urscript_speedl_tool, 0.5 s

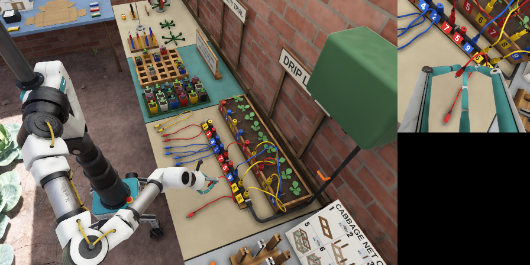R 54 1047 522, 48 81 33, 56 1 -83, 8, tips 0 -14 199, 5 6 197, -5 8 197. Base. Camera 1156, -1 79 62, 100 1 0

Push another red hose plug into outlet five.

speedl(in_tool([0.140, -0.059, 0.060, 0.04, 0.68, -0.17]), a=5)
rq_move(255)
set_thumb([0.000, 0.009, -0.005])
set_index([-0.013, -0.008, -0.008])
set_middle([0.011, -0.005, -0.006])
set_base([0.000, 0.000, 0.000])
